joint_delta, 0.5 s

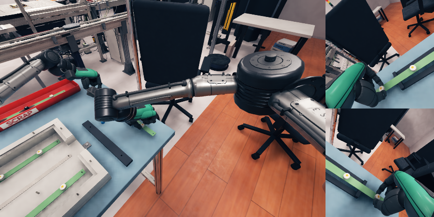R joints 93 6 -103 92 57 -103 132, 471 27 15, 2 -2 -100, 70 -71 3, 3, tips 15 33 124, 16 59 125, 6 44 72, -10 40 63, -21 39 58. L joints 75 33 -63 47 92 -58 -42, 682 235 15, 2 -3 -100, -71 71 -3, 3, tips 15 -33 124, 16 -58 126, 7 -44 70, -10 -40 62, -21 -40 56. Torso joints 258. Base. Head -6 40. Camera 132 -9 444, 69 -8 -72, -10 -99 1

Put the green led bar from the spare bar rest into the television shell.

R521505501514519497501497t501508498i501493498m500500495r500500496l500501496 L506515499526495493521497t500491498i501508497m500500496r500500496l500499497 B500500500 E500499
